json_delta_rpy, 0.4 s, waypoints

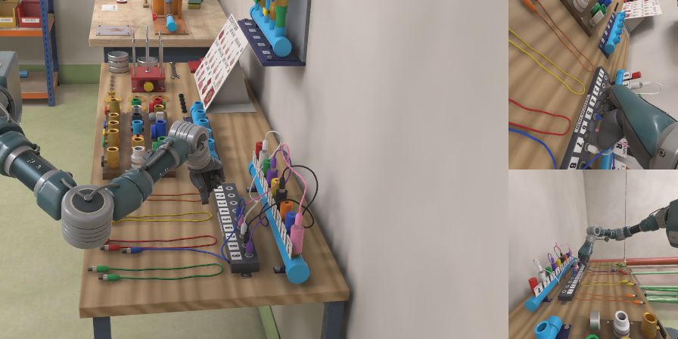R 561 -103 96, 27 -18 -95, 19 97 -13, 12, tips 17 28 106, 17 66 108, 6 43 74, -10 40 66, -21 39 59. Base. Camera 369 -1564 915, 18 88 -44, 98 -18 5

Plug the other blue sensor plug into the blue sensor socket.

{"arm": {"position": {"x": -31.0, "y": -29.7, "z": -2.2}, "rotation": {"roll": 6.8, "pitch": 25.0, "yaw": 9.9}, "grip": 0.13, "thumb": {"thumb_x": 0.1, "thumb_y": -0.1, "thumb_z": 0.0}, "index": {"index_x": -0.2, "index_y": 0.3, "index_z": -0.2}, "middle": {"middle_x": 0.0, "middle_y": 0.1, "middle_z": 0.2}, "ring": {"ring_x": -0.1, "ring_y": 0.0, "ring_z": 0.0}, "little": {"little_x": 0.2, "little_y": -0.1, "little_z": -0.1}}, "base": {"forward": -0.1, "left": 0.0, "turn_left": 0.0}}
